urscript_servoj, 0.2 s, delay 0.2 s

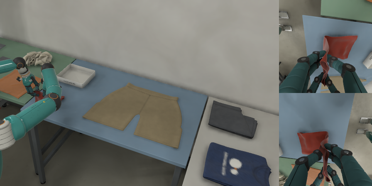R joints 86 27 -59 54 76 -82 -142, 621 -52 913, 13 15 -98, -99 -6 -14, 0, tips 0 -8 147, 12 5 148, -12 5 147. L joints 82 28 -56 58 77 -77 -136, 618 40 908, 15 -27 -95, 99 5 14, 0, tips 0 8 147, 12 -6 148, -12 -8 148. Torso joints 478. Base. Camera -608 -986 2093, 77 22 -60, 34 -94 9
servoj([1.4973, 0.4642, -1.0345, 0.9497, 1.3249, -1.4259, -2.4712]) # right
rq_move(255) # right
set_thumb([0.000, -0.008, 0.147]) # right
set_index([0.012, 0.005, 0.148]) # right
set_middle([-0.012, 0.005, 0.147]) # right
servoj([1.4277, 0.4954, -0.9699, 1.0210, 1.3454, -1.3519, -2.3698]) # left
rq_move(255) # left
set_thumb([0.000, 0.008, 0.147]) # left
set_index([0.012, -0.006, 0.148]) # left
set_middle([-0.012, -0.008, 0.148]) # left
set_torso([0.478])
set_base([0.000, 0.000, 0.0000])

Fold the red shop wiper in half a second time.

servoj([1.5537, 0.3721, -1.0256, 0.7105, 1.3645, -1.4596, -2.5947]) # right
set_thumb([0.000, 0.008, 0.139]) # right
set_index([0.012, -0.010, 0.141]) # right
set_middle([-0.012, -0.005, 0.142]) # right
servoj([1.4791, 0.4221, -0.9541, 0.8061, 1.3984, -1.3913, -2.4927]) # left
set_thumb([0.000, -0.010, 0.138]) # left
set_index([0.012, 0.007, 0.141]) # left
set_middle([-0.012, 0.007, 0.141]) # left
set_base([0.000, 0.000, -0.0005])
